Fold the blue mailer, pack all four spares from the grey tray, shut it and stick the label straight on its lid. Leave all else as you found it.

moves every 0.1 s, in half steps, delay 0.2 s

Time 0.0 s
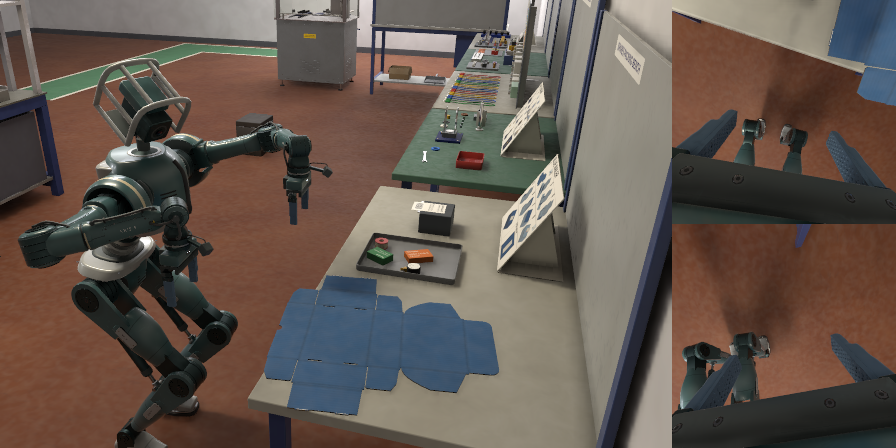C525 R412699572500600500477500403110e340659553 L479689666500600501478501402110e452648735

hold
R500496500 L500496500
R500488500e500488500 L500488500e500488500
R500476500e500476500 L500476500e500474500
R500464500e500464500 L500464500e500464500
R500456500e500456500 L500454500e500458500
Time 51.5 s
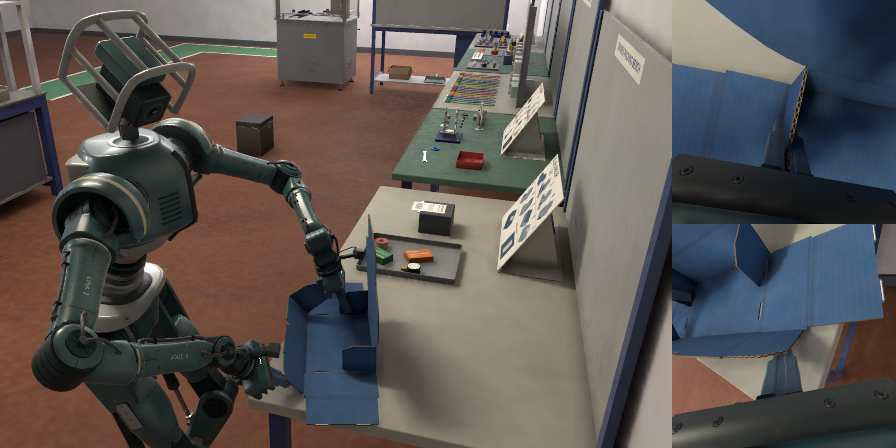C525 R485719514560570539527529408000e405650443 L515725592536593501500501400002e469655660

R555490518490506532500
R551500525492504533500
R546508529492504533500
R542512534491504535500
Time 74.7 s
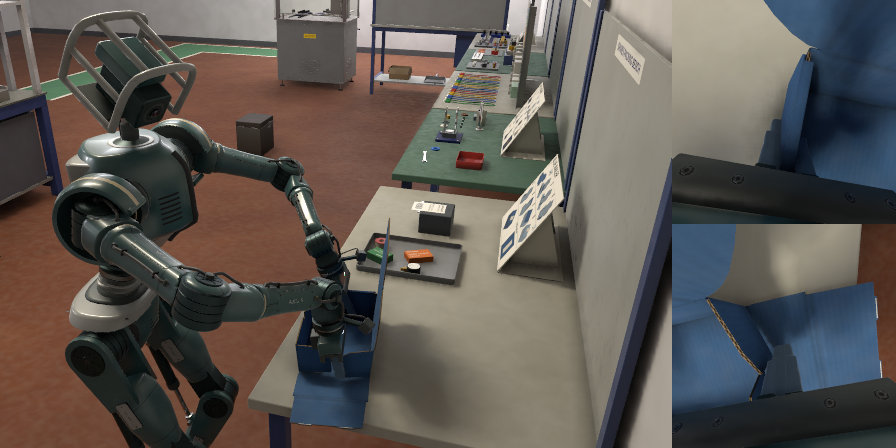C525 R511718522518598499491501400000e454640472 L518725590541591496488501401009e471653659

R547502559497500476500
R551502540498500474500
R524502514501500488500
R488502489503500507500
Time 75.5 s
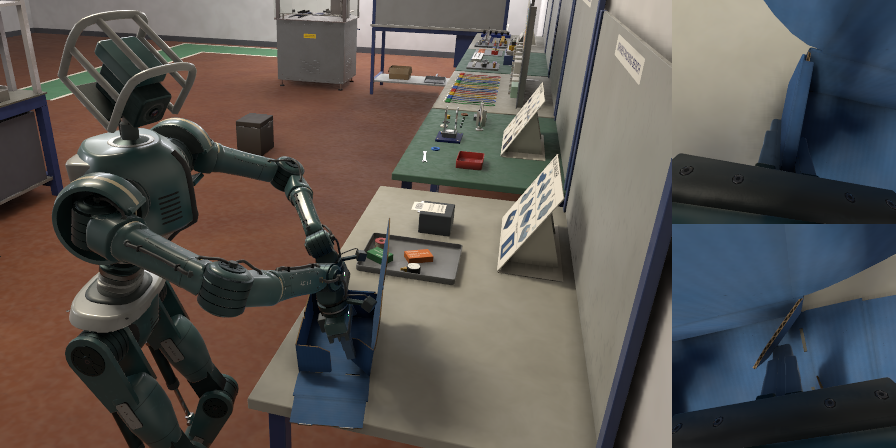C525 R515718532525597498491500400000e457640476 L518725590541591496489501401009e471652659

R479502396501500506500
R484506389
R487506392
R489508396503500499500
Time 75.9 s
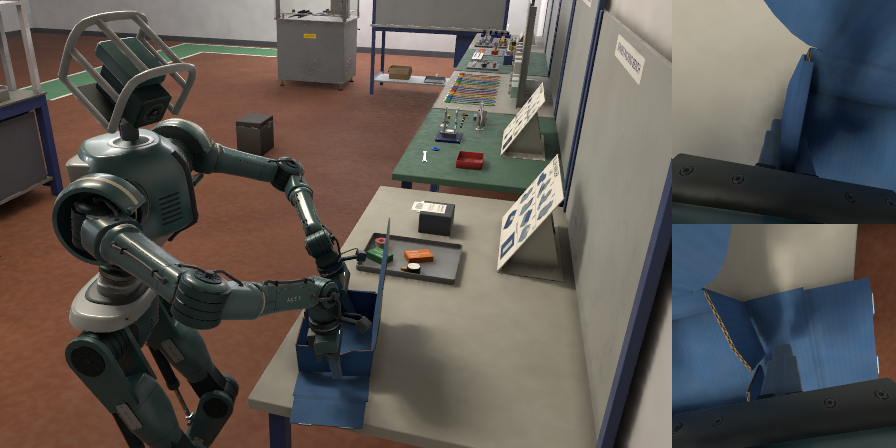C525 R508718511518598499491501400000e446638462 L518725590541591496489501401009e471653659

R494510416513500499500e449496458
R495512436523500499500
R496512456532500500500
R498514467536500500500
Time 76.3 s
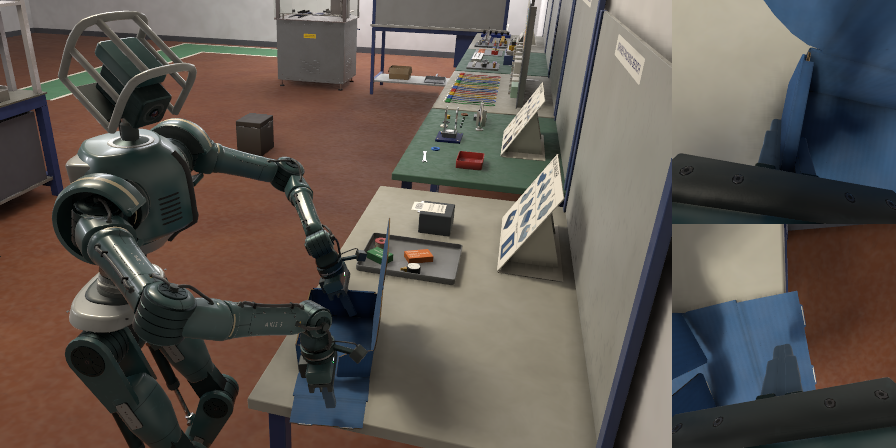C525 R506719491518598506491507401000e435637452 L518725590541591496489501401009e471652659

R500512471537500499500
R500512471536500498500
R500510476531500497500
R501508484521500498500
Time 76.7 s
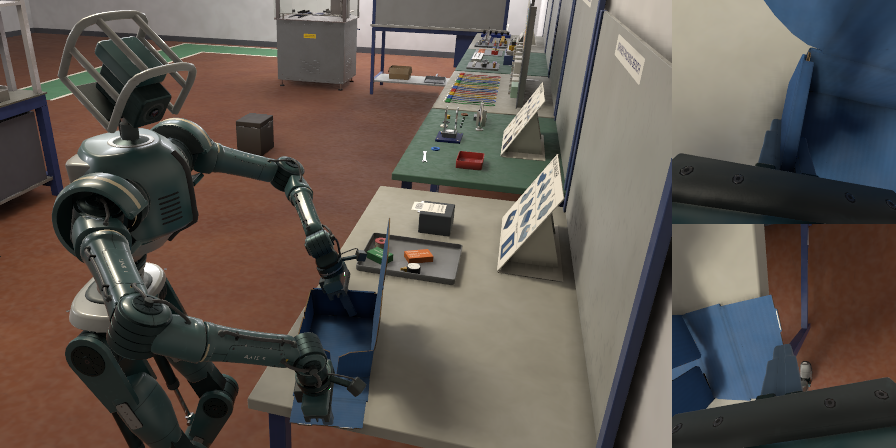C525 R505721484519593531491533406000e427642449 L518725590541591496489501401009e471652659

R503506492510500500500
R502504497504500501500
hold
hold
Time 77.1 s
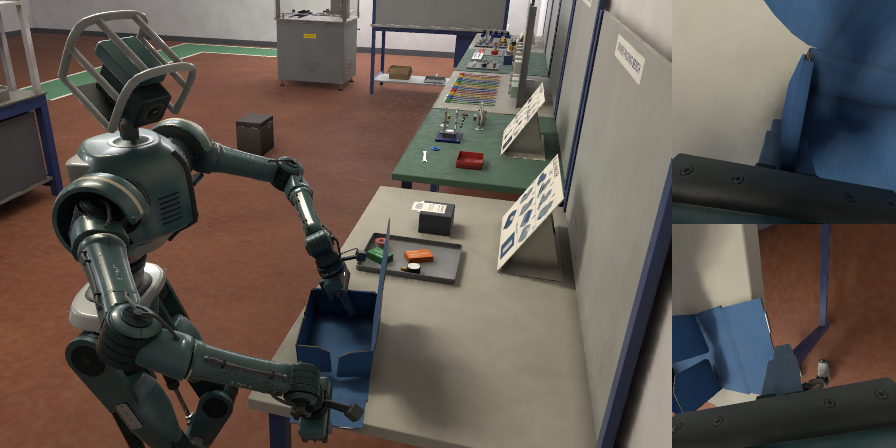C525 R504722481520588543492546411000e425644448 L518725590541591496489501401009e471652659

hold
hold
R503504502
hold
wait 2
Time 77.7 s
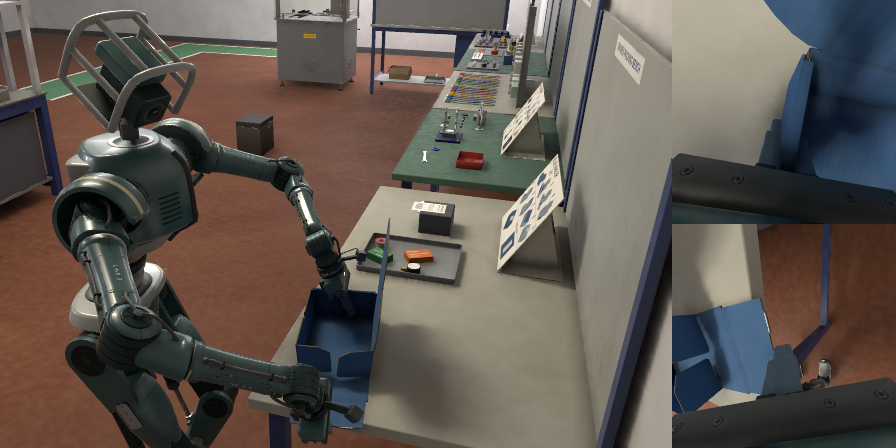C525 R504722481520588544492546412000e425644448 L518725590541591496489501401009e471652659

R505496521
R508490544499500502500
R512486564492500502500
R515486573483500500500e534478514
R518492573474500502500e549476524
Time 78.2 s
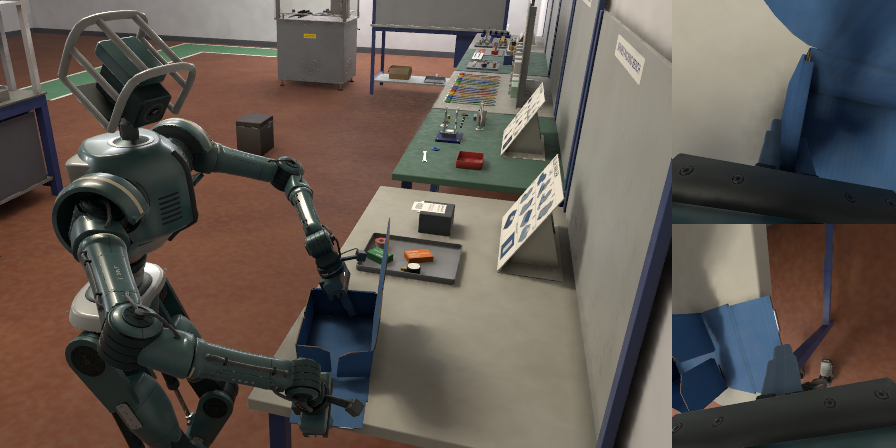C525 R505721487520588543492545411000e428643449 L518725590541591496489501401009e471652659

R519498568468500505500e563474536
R519502564463500504500e566482545
R517500563464500502500e568486554
R516502565467500502500e567490561
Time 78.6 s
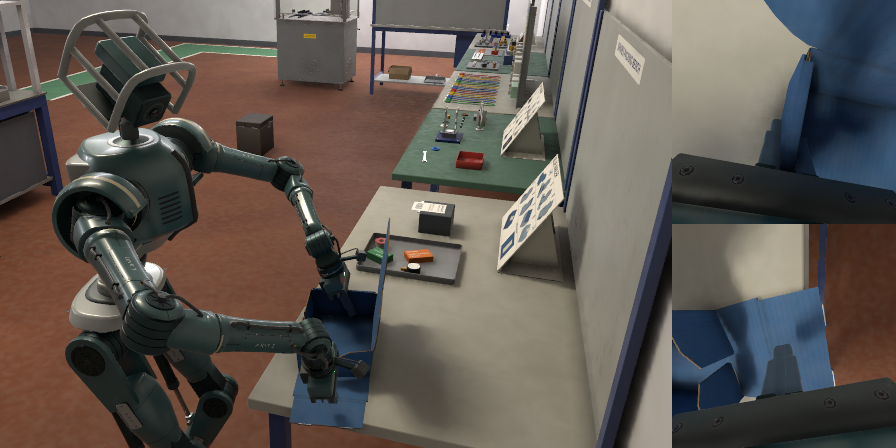C525 R508719502519595524491526404000e440638456 L518725590541591496489501401009e471652659

R516502565472500502500e564494566
R516502569482500502500e554500563
R514502575490500500500e544504559
R516504576496500495500e536508554
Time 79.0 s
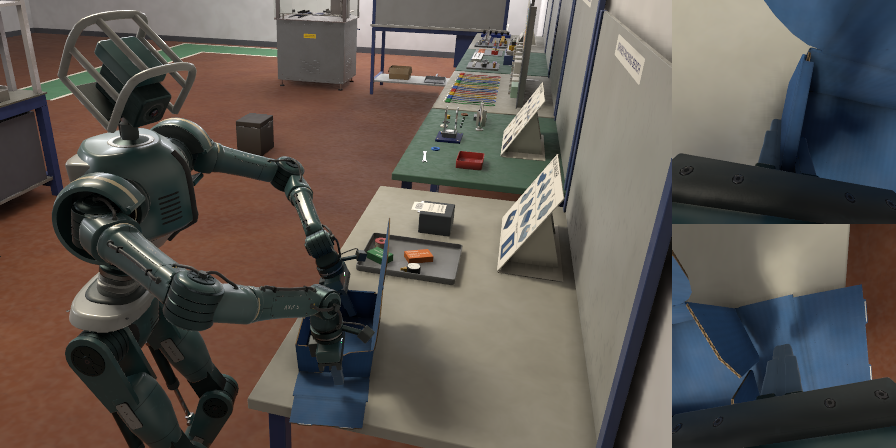C525 R511718516518598501491503400000e452637469 L518725590541591496489501401009e471652659

R523504572500500490500e527506545
R542502563499500480500e526504547
R556502548498500474500
R555502533499500477500
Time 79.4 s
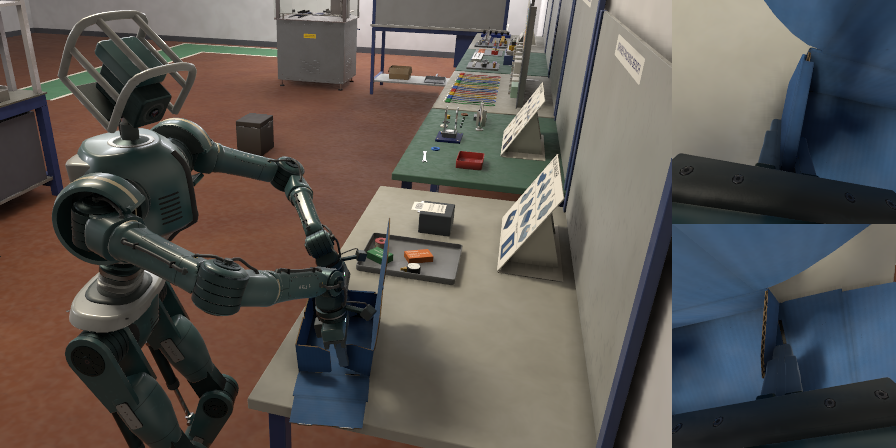C525 R515718532523597498491500400000e459638480 L518725590541591496489501401009e471652659

R542502517500500486500
R527502506500500493500
hold
hold
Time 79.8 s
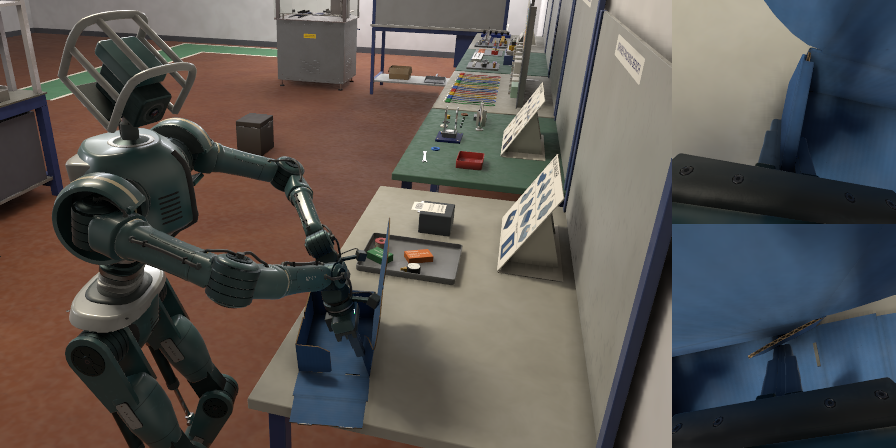C525 R525718538537593497491501400000e461639486 L518725590541591496489500401009e471652659

hold
hold
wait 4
R500504500
R488504497501500506500
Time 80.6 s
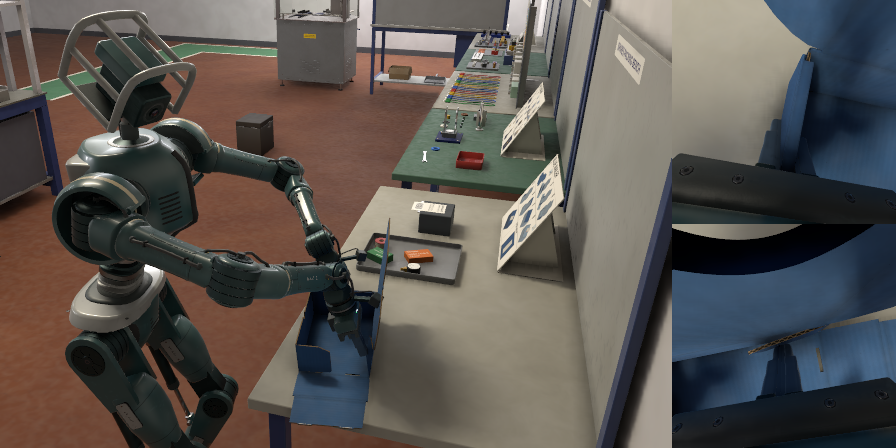C525 R525718538538593497491501400000e461639486 L518725590541591496489501401009e471652659

R472504488500500510500
R458504473502500518500
R449504460502500526500
R455502442502500526500
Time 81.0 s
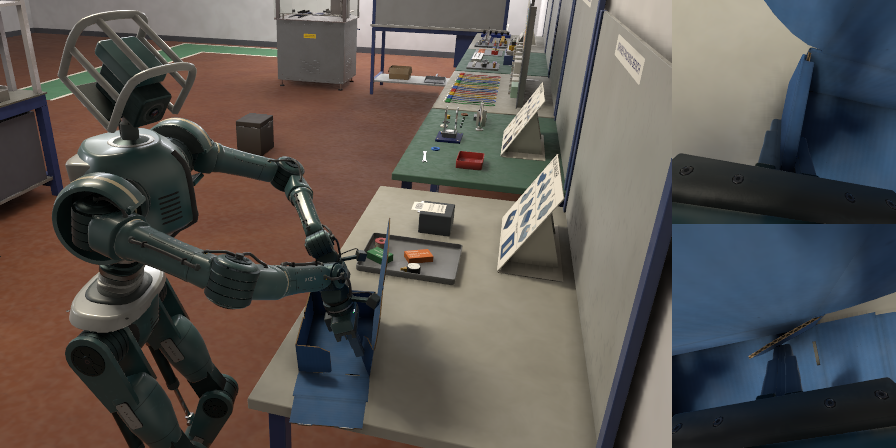C525 R521718536533594497491500400000e460639482 L518725590541591496489501401009e471652659

R463502426502500518500e470484445
R473502409500500510500
R481502404
R486504401
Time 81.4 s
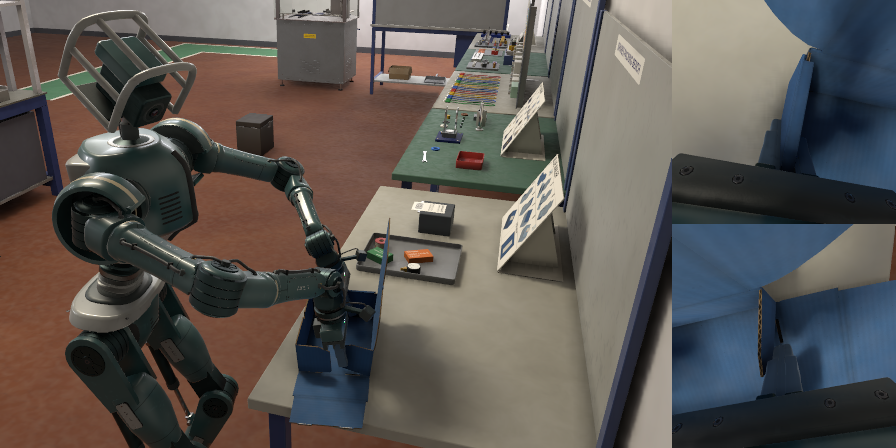C525 R511718523519598499491501400000e453636470 L518725590541591496489501401009e471653659

R488508397
R489508403503500502500e452492453
R491508411506500502500
R495510433516500499500
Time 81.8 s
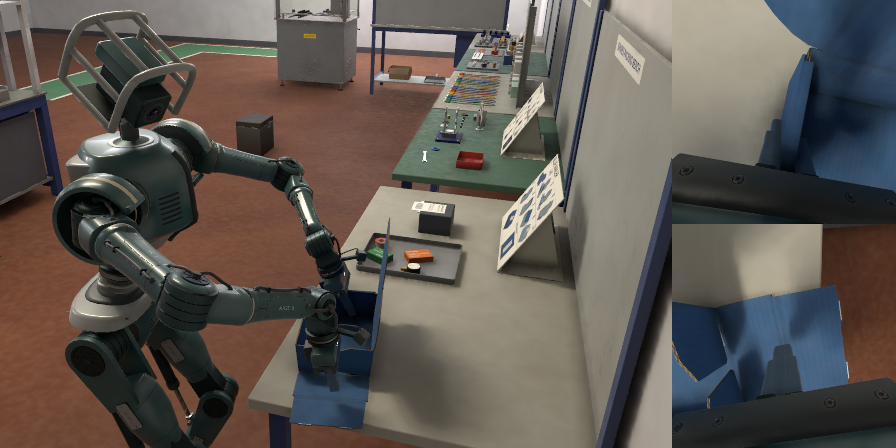C525 R507719501518598499491501400000e442635458 L518725590541591496489501401009e471653659

R497512454526500498500
R499512466532500500500
R500512471534500499500
R501512474536500498500
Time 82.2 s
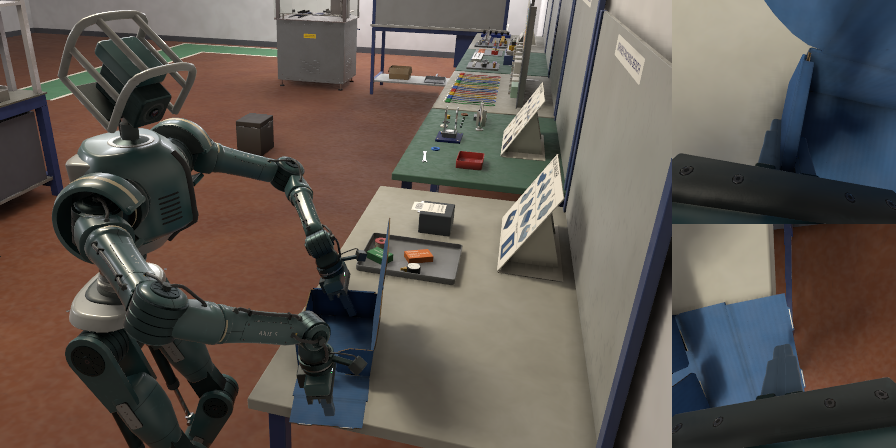C525 R505720488519597513491515402000e433637451 L518725590541591496489501401009e471652659

R499512473536500498500
R500510478527500499500
R501508484520500499500
R503504492
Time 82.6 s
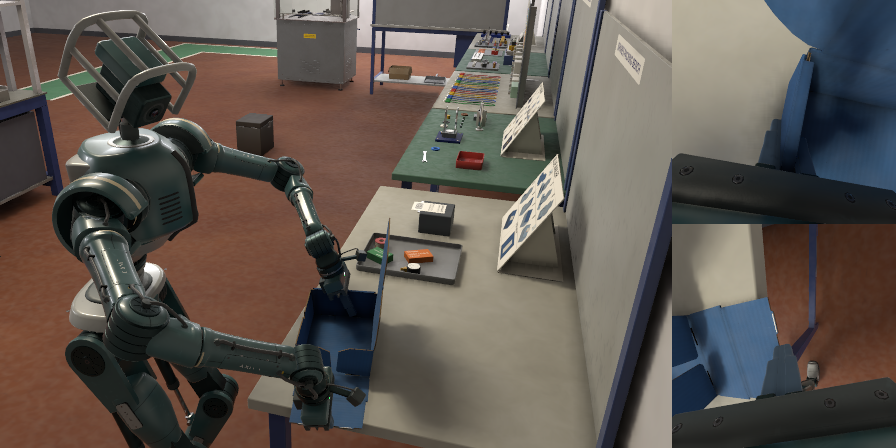C525 R505722483519591538492540409000e427642449 L518725590541591496489501401009e471652659

R502504497503500499500
hold
hold
R503516502504500501500
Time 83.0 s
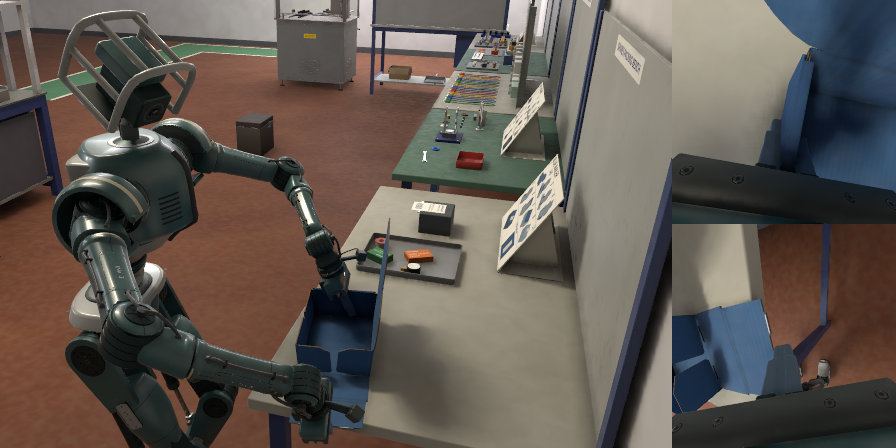C525 R505722481520588544492546411000e426643448 L518725590541591496489501401009e471652659

R504530505510500500500
R504542508513500499500
R504542512513502499500
R504536519513500499500
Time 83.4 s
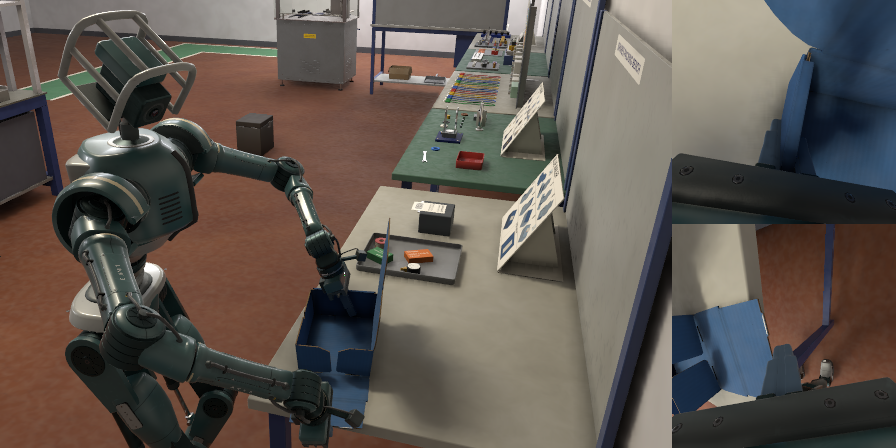C525 R505726482520585548493550414000e427647450 L518725590541591496488501401009e471652659

R504522522510500500500
R504510522507500500500e508504506
R506496516
R504484512
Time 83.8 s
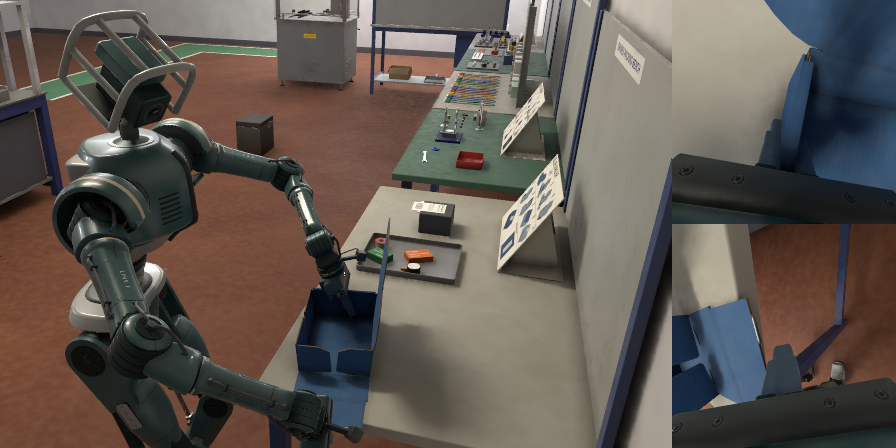C525 R505732486521581555493557418000e428651452 L518725590541591496488501401009e471652659

R503478507499500502500
R503472507494500501500
R504466512489500502500
R506464519489500502500
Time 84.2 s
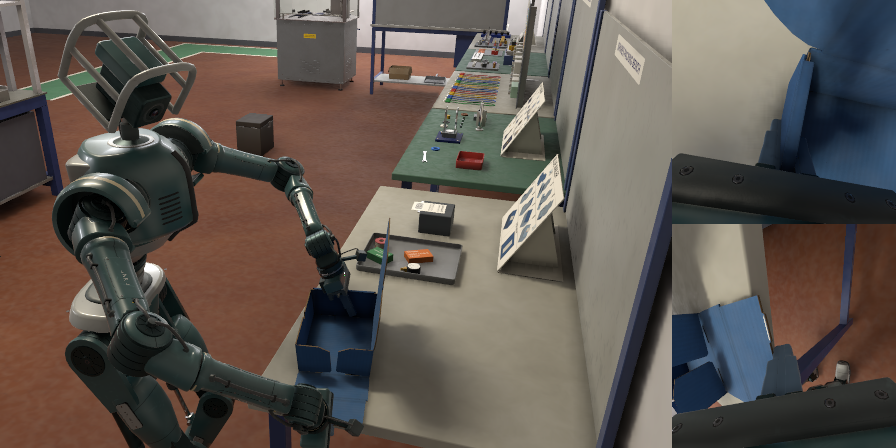C525 R505728488521581555493557418000e428648451 L518725590541591496488500401009e471652659

R510466528
R513468541
R512474550504498501500
R510488553
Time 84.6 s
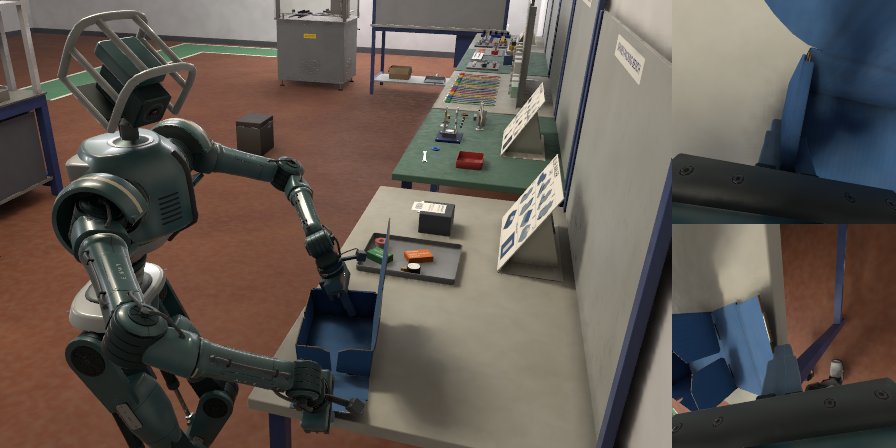C525 R506720491521585549492552415000e428643449 L518725590541591496489501401009e471652659

R510498553499498502500
R508494552489498502500e530480513
R508488556481498504514e533472515
R508478559478498504510e540466520
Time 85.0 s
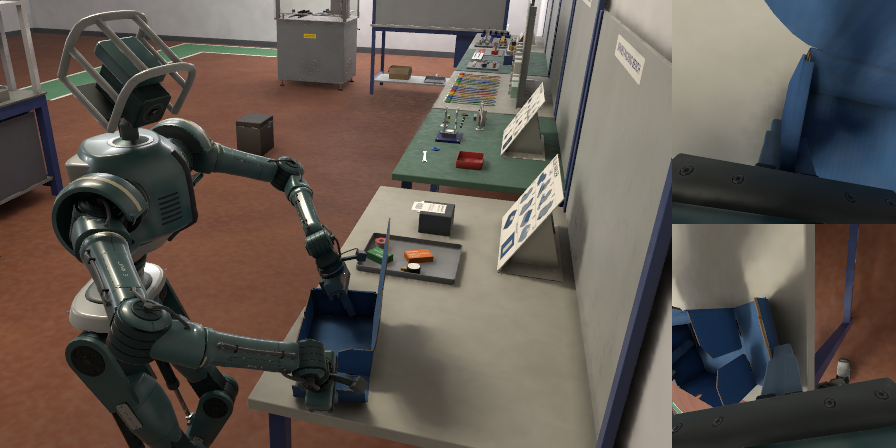C525 R507716499521585548492551414000e431640451 L518725590541591496489501401009e471652659

R508466549476500503500e535464519
R506466538476500503500e534468521
R505474532478500504528e533470523
R505484525481500504500
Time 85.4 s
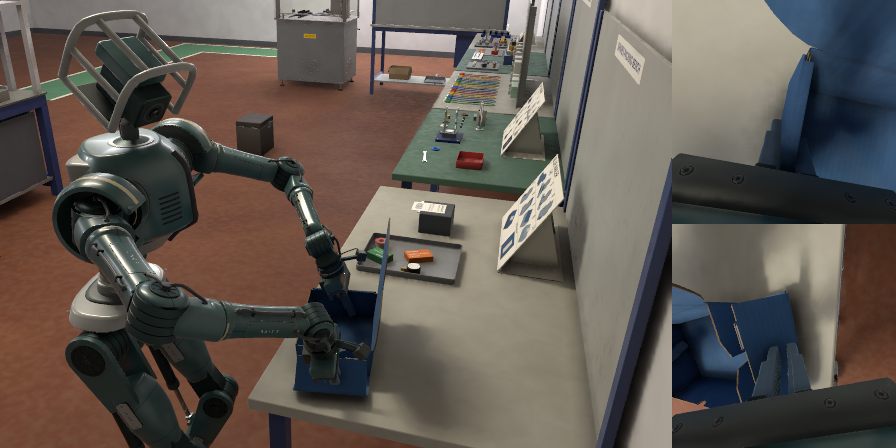C525 R508709510519592533491535407010e439633455 L518725590541591496489500401009e471652659

R504490519482498502540
R503494517484498501532
R504496519486500503538
R504500522489500502500
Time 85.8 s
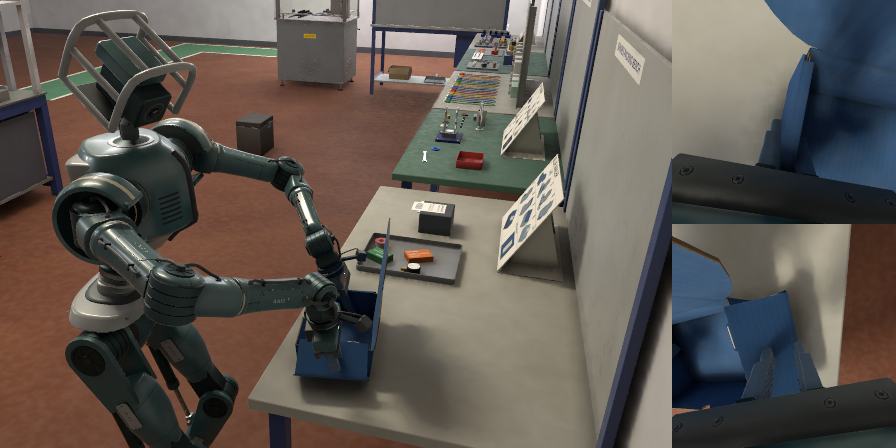C525 R509705514518596520491521403034e444629459 L518725590541591496488501401009e471652659

R505502525493500503534
R504506529499500502500
R505510532504500501500
R506516533511498498500
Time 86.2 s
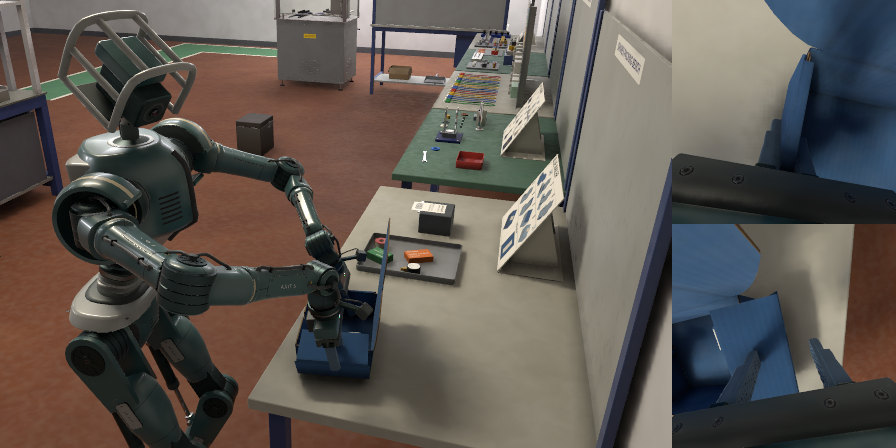C525 R509704519517598513490515402070e448628463 L518725590541591496488501401009e471652659

R509518533515500496500
R511520537515502493500
R515520542512502489500e508514510
R516520540507504486500e513508516
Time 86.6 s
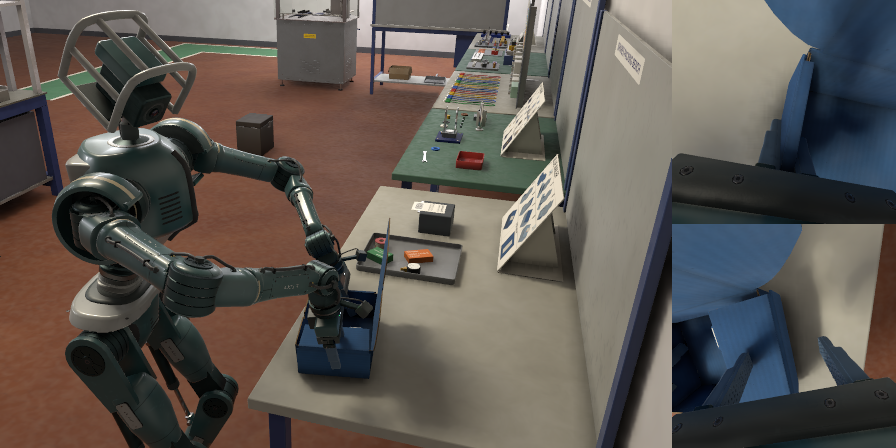C525 R510707526520596521491524403081e449631464 L518725590541591496488501401009e471652659

R515518535497504486490
R512528521485504487500
R513540506476504486489
R512544496473504486500
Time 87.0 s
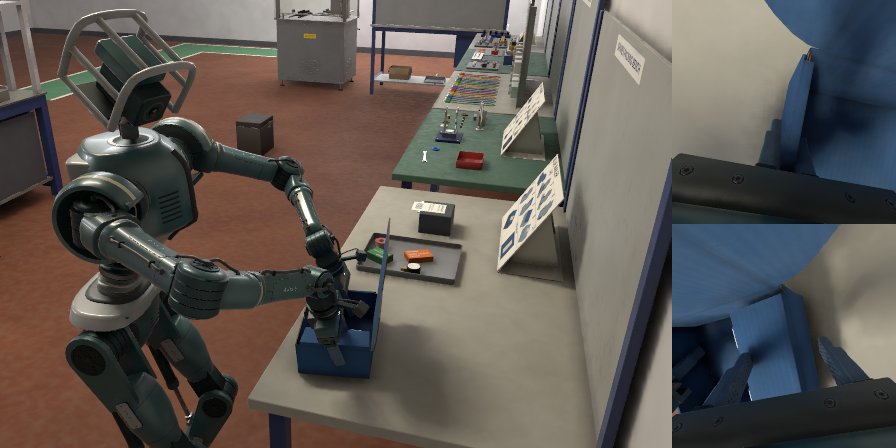C525 R512710534530593523492526404074e452633468 L518725590541591496488501401009e471652659

R511544491472502488487
R510538485475502490500
R509532484484502491480
R507524483491500496500
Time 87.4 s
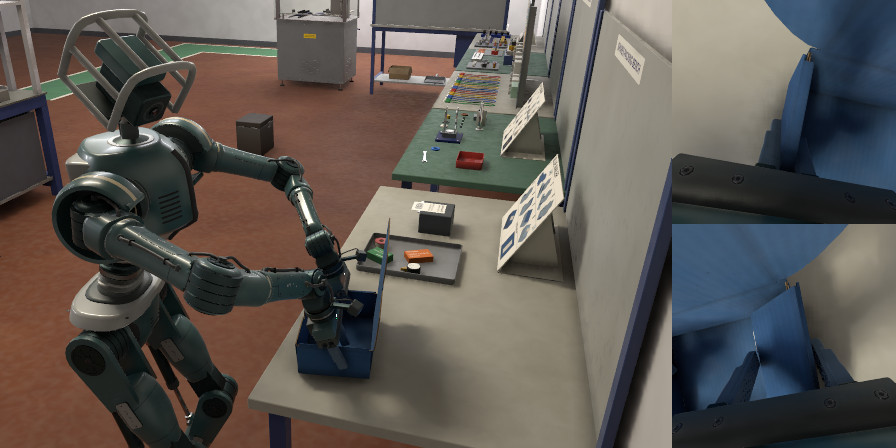C525 R514718533540592503491508401056e456636475 L518725590541591496488501401009e471652659

R504518481493500500474
R504514481e499496497
R504516481
R503514485
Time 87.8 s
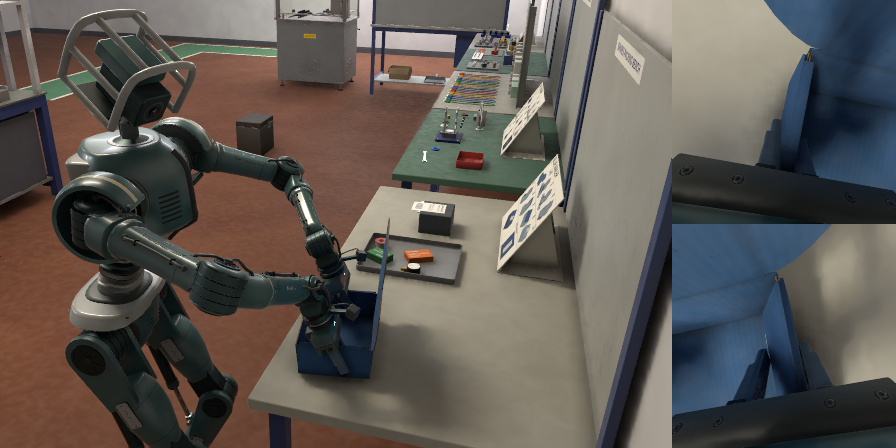C525 R514722530542591496490500400029e457636476 L518725590541591496488501401009e471652659

R503512488500498500490
R503510488500500500490
R503510492501500498492
R505508493500498500493
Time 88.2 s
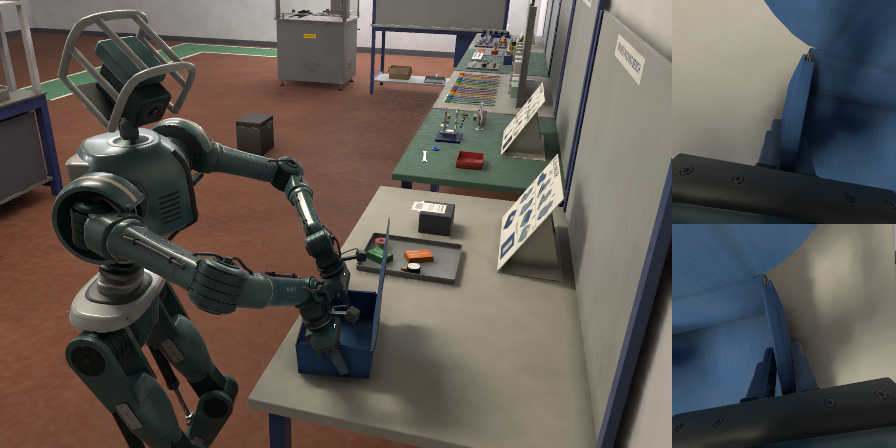C525 R514722528542591496490500400014e456636475 L518725590541591496488501401009e471652659

R505508496502498501495
R504508498503498499495
R504508498
hold
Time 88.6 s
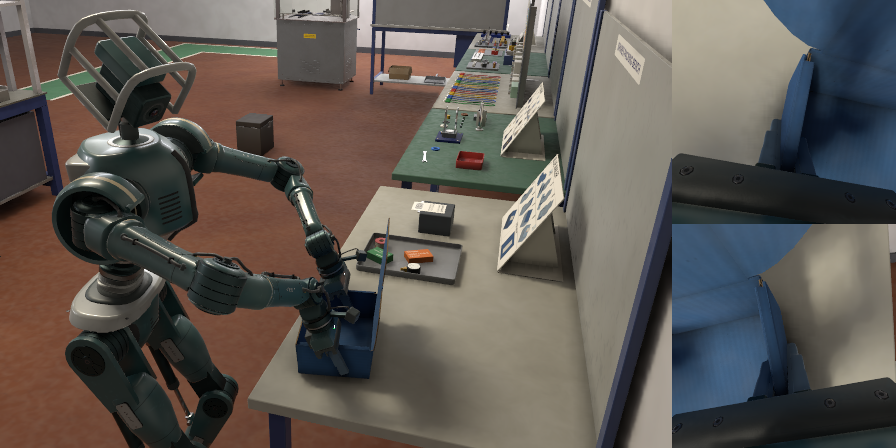C525 R514722527542591495490499401009e456636475 L518725590541591496488501401009e471652659

hold
hold
R504514498504498501509
R504522498
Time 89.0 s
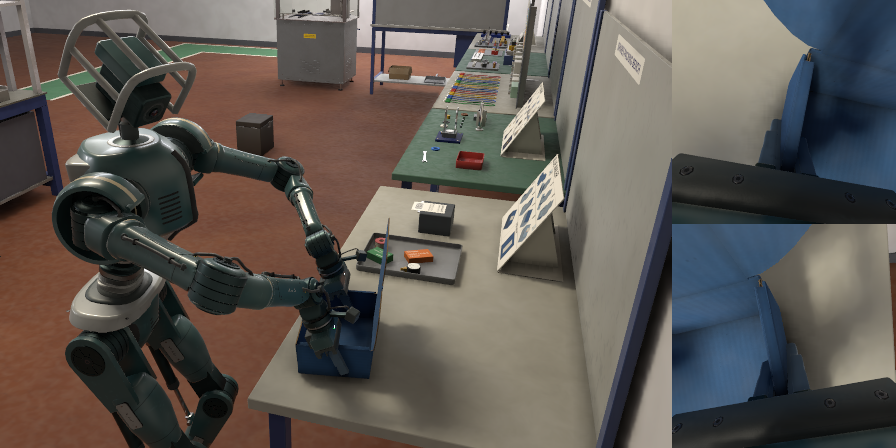C525 R514722527542590495490499401009e456636475 L518725590541591496489501401009e471652659

R504530498503498499509
R504538498
R504544498502498501500
R504546498
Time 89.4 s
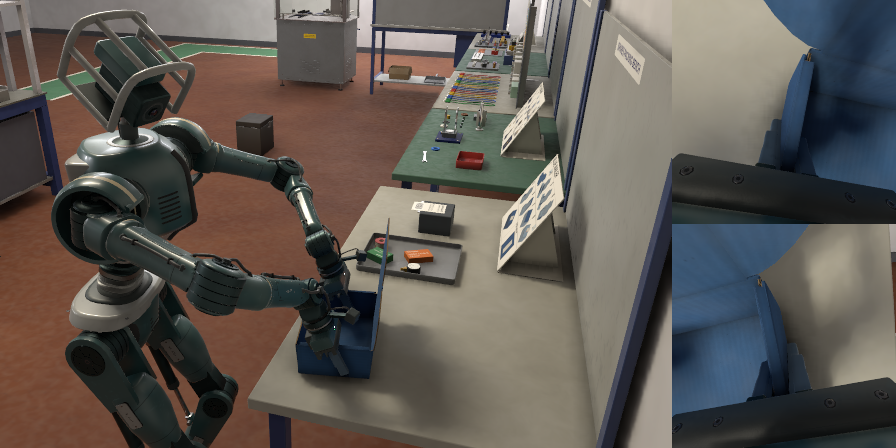C525 R514723527543590495490500401010e456637475 L518725590541591496489501401009e471652659

hold
R504542498
hold
hold
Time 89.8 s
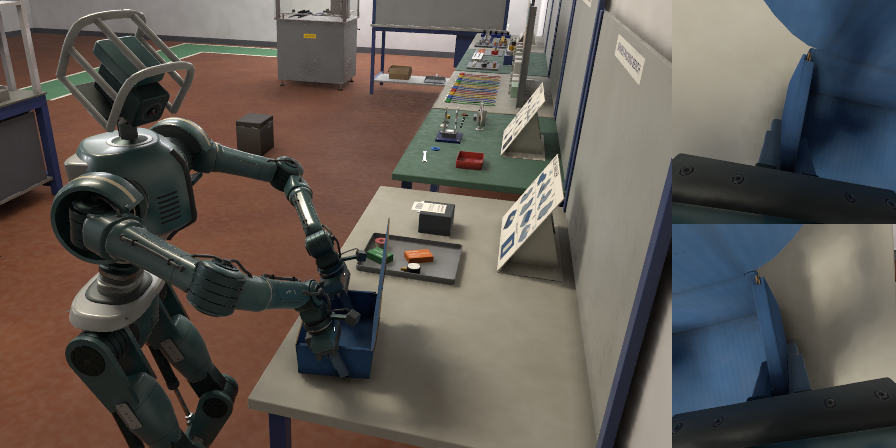C525 R514723528541591496490500401010e456638475 L518725590541591496489501401009e471652659

R504538498501498498514 L504526501499502494515
R504532498 L504522501499502494503
R504522498 L508514503
R503510495501500496508 L508504506499502497514
R498494496 L504488508
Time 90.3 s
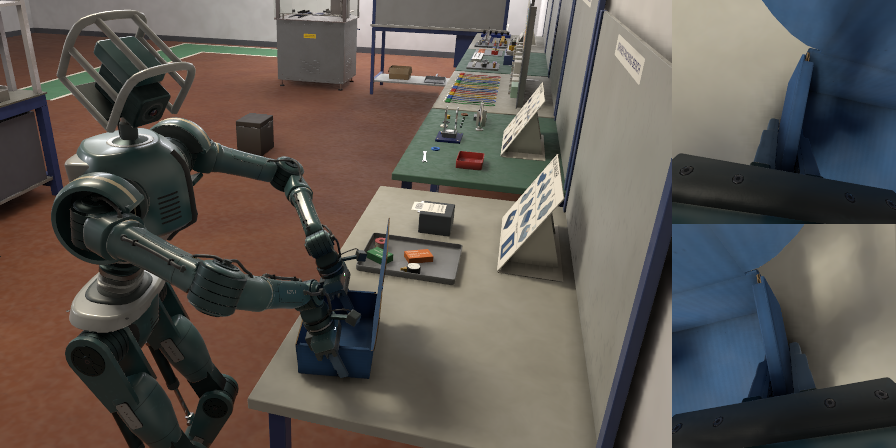C525 R514724528540592497491501400024e456637475 L518725590542591495488500401012e471652659

R491474499e495478487 L497468508
R477446501501498498500 L481442504498500499500
R467426499499500504500 L468426505499500504500e501460523
R471424497500500514500 L469426506501498516500
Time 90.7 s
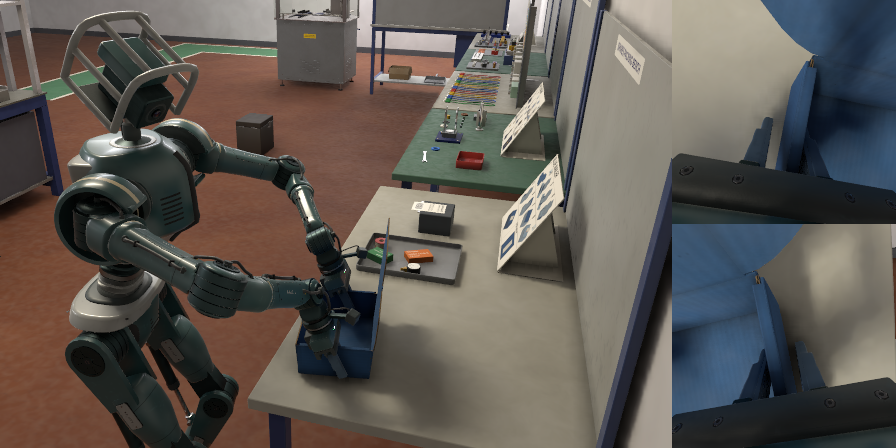C525 R513720528541591497490501400029e455633472 L518720591542591495488501401028e470650663

R479428495501500523500 L477432509503496524500
R485444497503500524500 L485448507503496524500
R489462498502498518500 L491464506502498518500
R495478494503494509500 L497478515502506511500
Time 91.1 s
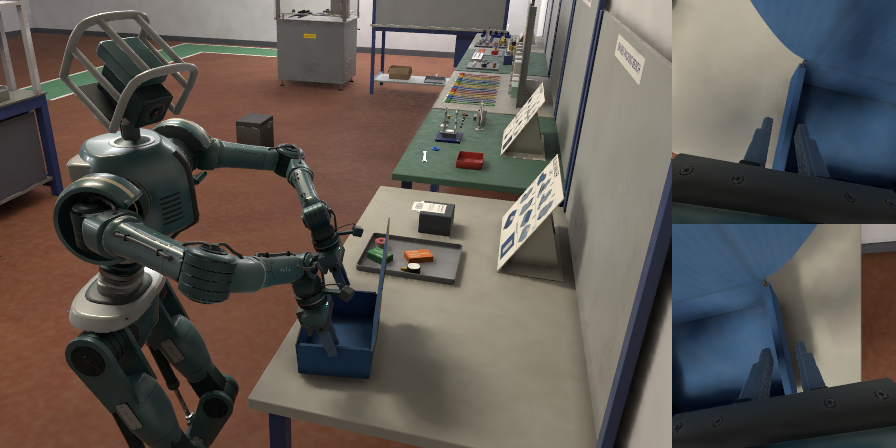C525 R507704527531595497490500400029e453624469 L512705592531595497490500401028e472641665

R497490491504488501500 L504488529501514506500
R496492485506478495500e476496471 L509488547501522506500
R495490479507470493505e466492462 L512486564503530507506
R495490475510468492500 L516486576503534507500
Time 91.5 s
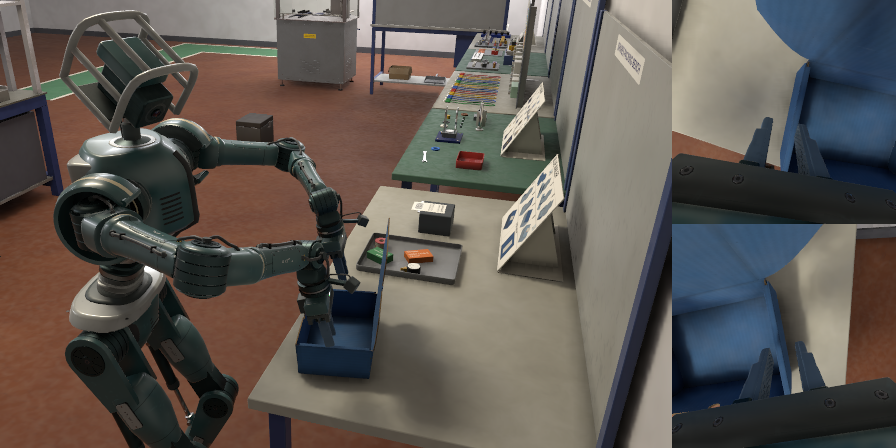C525 R505699525526597501497502400029e450623465 L512700597523597497483501401028e470638669

R494490474510466492500 L521490582503532507513e466486549
R495488475510466492500 L532494588501526503500e468480543
R495490475508466491500 L540502593502524501509
R495490475508466491500 L543504597502522501500
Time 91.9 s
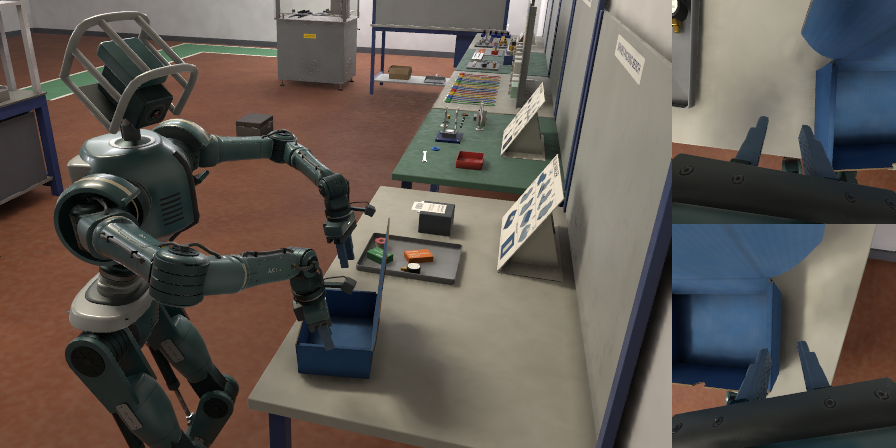C525 R504697520529595515522509403034e441622456 L516697613517598493461500408044e462635680

R495488472510466492506 L546502599500520500509
R495490472509466494500 L546504599501520498500
R495490475508466491500 L547506598501520498509
R495488475508464491500 L547506598501522498500
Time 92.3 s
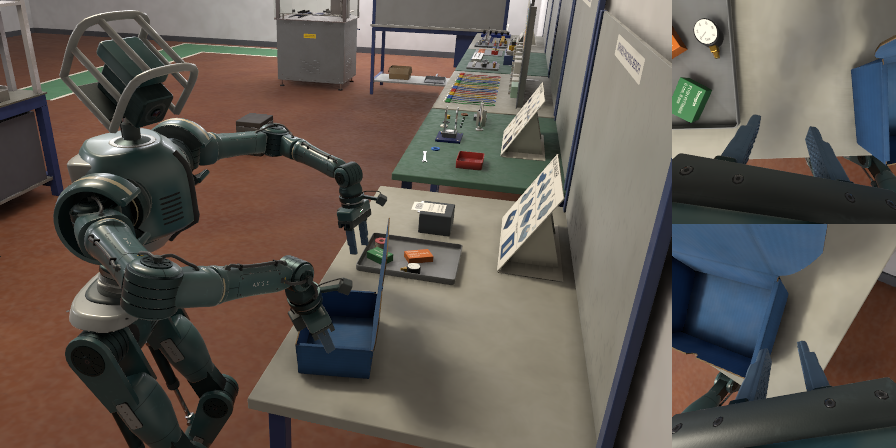C525 R503694514529591529546513412039e432624450 L525698634516598490447500415061e457634686

R494488474510464492500 L546504599503522499508
R495488475510466492500 L545502597503520499500e511496491
R494490474508466491505 L541504592500520500500
R495490475508466491500 L533502571501516498500
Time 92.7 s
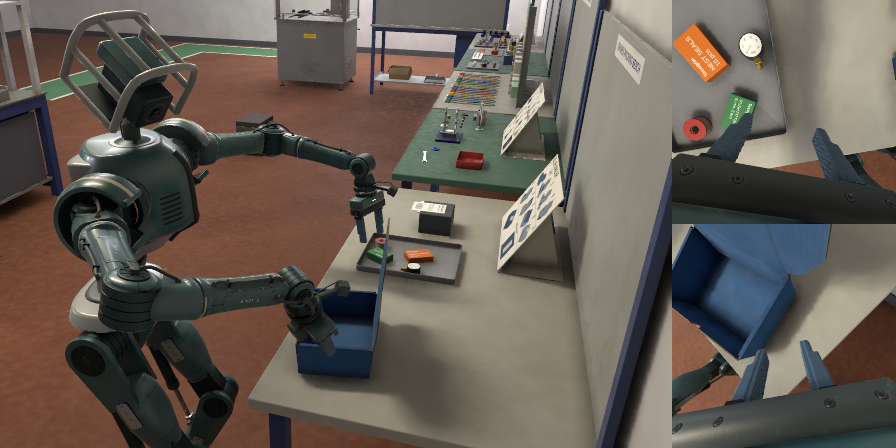C525 R502692509524587542568516428040e426626446 L535699656514598489434501424078e457635685

R494490474507464493500 L522504549501510498500
R495488475507464493500 L511502522
R494488474510466492500
R494488474510466492500 L502500501
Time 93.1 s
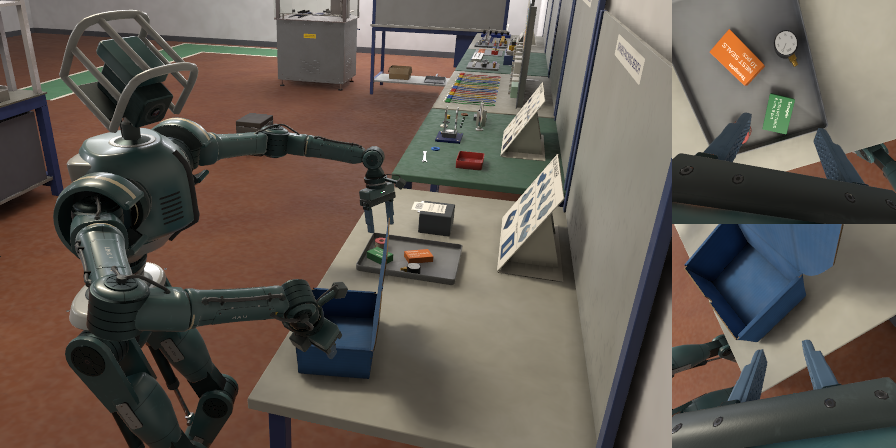C525 R500689503517583552584515449045e423629445 L541699669513598487427501431078e460635683

R494490474508466491506e508502503
R497490476508466491500
R496490478507468493500
R495492482506474495500
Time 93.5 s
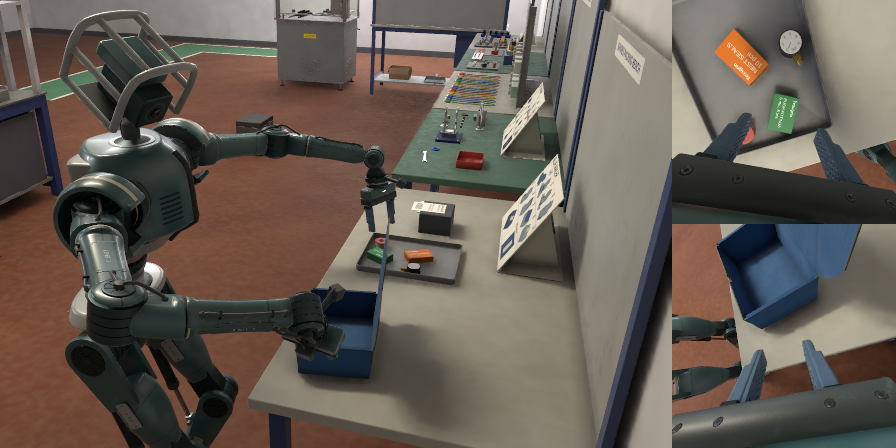C525 R499687498507579561595513472051e424630445 L541699670513598487427501431078e460635683

R496496488505482496500
R499498494
R499498497500496500500
hold
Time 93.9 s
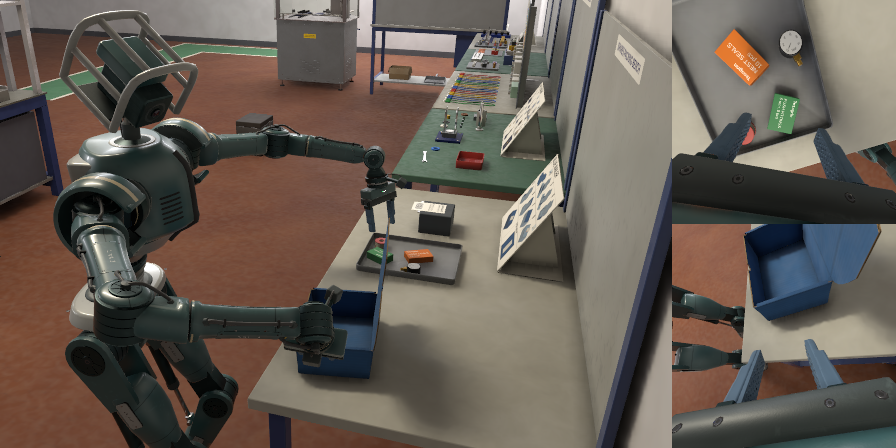C525 R498685495499575566599510490051e426631446 L541699670513598488427501431078e460635683

hold
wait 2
L498498499
R498498499 L497496501
hold
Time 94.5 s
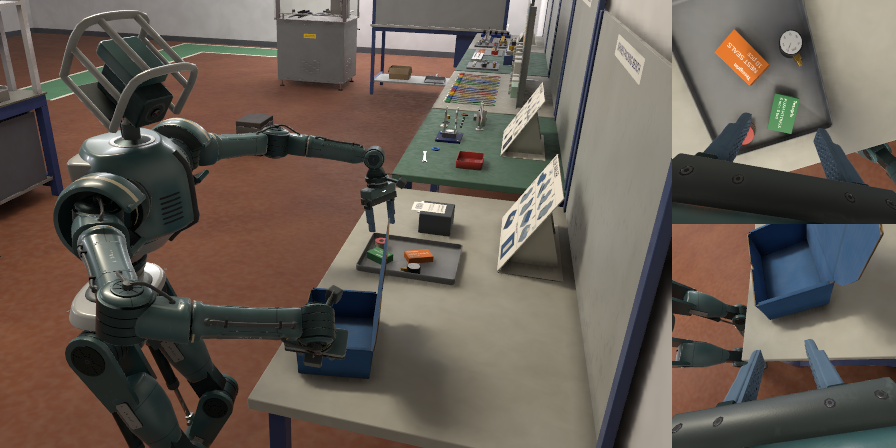C525 R498685494498576565599510490051e426631446 L541699669513598488428501431078e460635683

R498500499
hold
hold
R500500500 L500524500
L500550500
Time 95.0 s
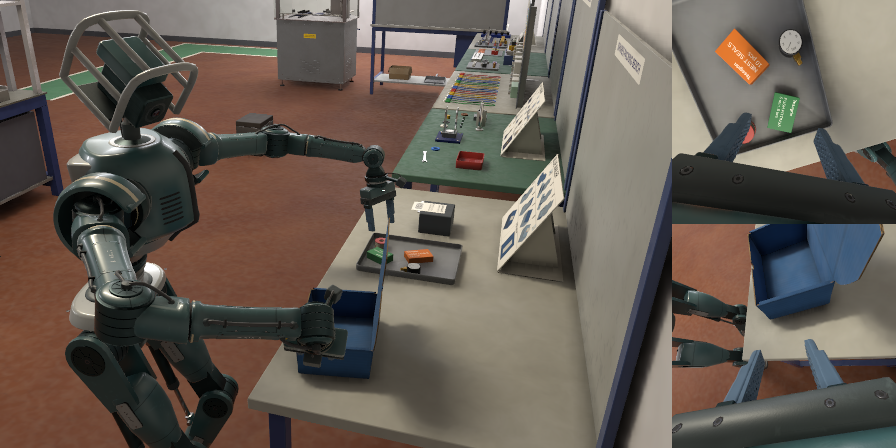C525 R498685494498576565599510490051e426631446 L541699670513598488428501431078e459635683

L498576499
L498588499
L500582500
L502564501
